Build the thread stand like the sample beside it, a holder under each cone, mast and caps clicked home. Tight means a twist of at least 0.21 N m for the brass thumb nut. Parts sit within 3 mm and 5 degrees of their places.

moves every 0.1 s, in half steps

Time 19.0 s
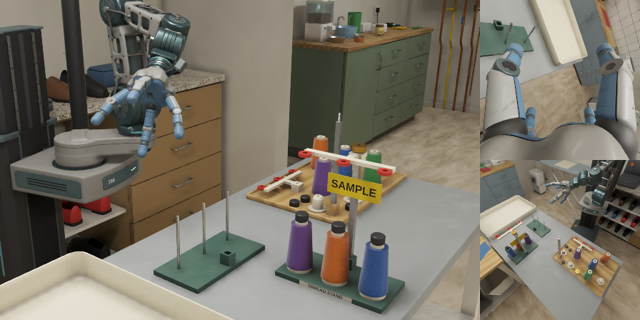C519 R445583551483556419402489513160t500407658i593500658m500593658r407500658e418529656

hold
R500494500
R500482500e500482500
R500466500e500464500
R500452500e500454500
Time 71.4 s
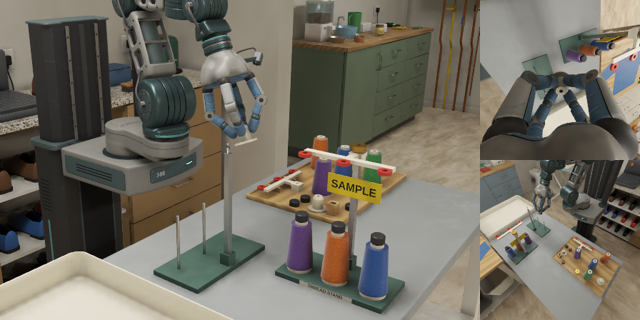C519 R500579530527592473486476404020t500482657i520500657m500522657r481500657e438517605

R433536439527506525500
R437540441527504525500t500512494i479501488r522501488
R440542444525506524500i479501488m500478488r522501488
R448542451522506521500i479501488r522501488
R465542468514504514500i479501489r522501488
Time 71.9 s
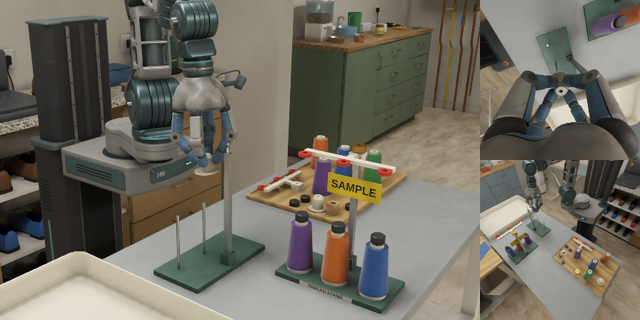C519 R483590516506600495484496401020t500482657i520500657m500522657r481500657e448510582

R483542483505502508500i479501489r522501488
R495530496500500504500i479501489r522501488
R500516500i479501488r522501488
Ri479501488r522501488
Ri479501488r522501488
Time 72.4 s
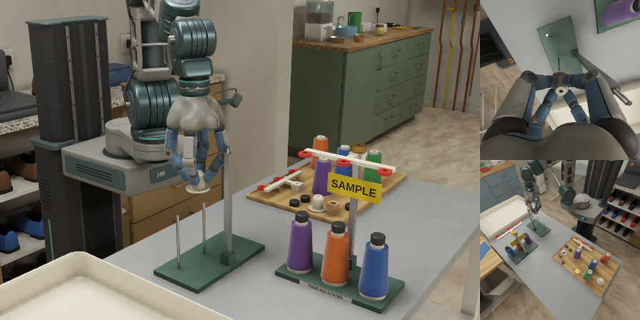C519 R480596513502600498483499401020t500482657i520500657m500522657r481500657e450510577

Ri479501488r522501488
Ri479501488r522501488
R501502503i479501488r522501488
R507518509i479502488r522502488
R514536514i479502488r522502488
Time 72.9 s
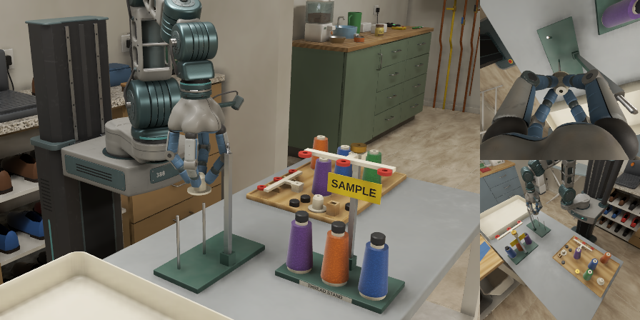C519 R481599515502600498483498401020t500482657i520500657m500522657r481500657e450510577

R512540513i479502488r522502487
R507534509i479502488r522502487
R503526503i479502488r522502488
R502518501i479502488r522502488
R502510501i479502488r522502488
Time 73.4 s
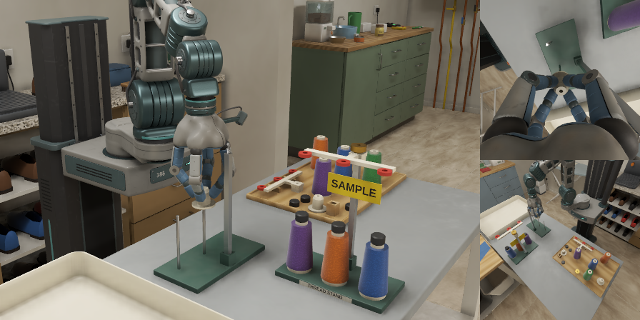C519 R483606516502600498483498401020t500482657i520500657m500522657r481500657e452510576

R500506500i479502488r522502488
Ri479502488r522502488
Ri479502488r522502488
Ri479502488r522502488
Ri479502488r522502488
R500504500i479502488r522502488
R500522500i479502488r522502488
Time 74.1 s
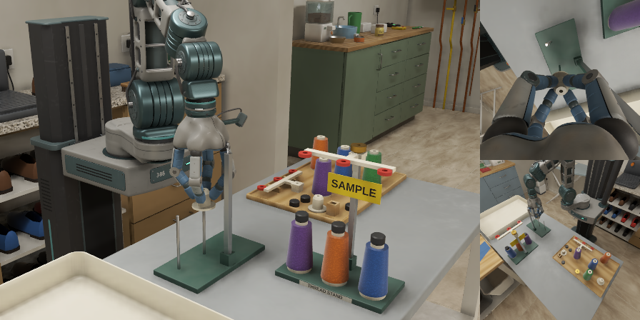C519 R483607516502600498483498401020t500482657i520500657m500522657r481500657e452510575

R500546500i479502488r522502488
R500568500i479502488r522502488
R500582500i479502488r522502488
R500580500i478502488r522502488
R499572502i478502488r522502488
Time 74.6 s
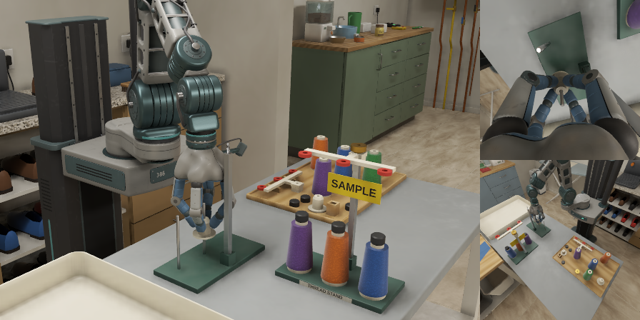C519 R483623516502600499483499401020t500482657i520500657m500522657r481500657e458511565

R499554502i479502488r522502488
R500538500i478502488r522502488
R500522500i479502488r522502488
R500512500i479502488r522502488
Ri478502488r522502488
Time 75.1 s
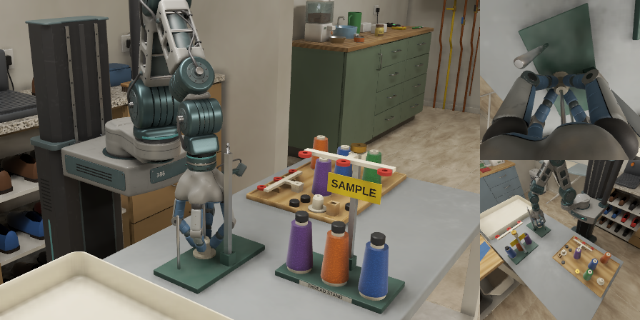C519 R483634516502600498483499401020t500482657i520500657m500522657r481500657e461513558

Ri478502488r522502488
Ri478502488r522502488
Ri478502488r522502488
Rt500509496i483502492m500483492r517502492
Rt500503499i494501498m500494498r506501498
Rt500499500i501500500m500501500r499500500
Rt500497500i503500500m500503500r497500500
Rt500495499i505500499m500505499r495500499
Rt500487500i511500500m500511500r488500500
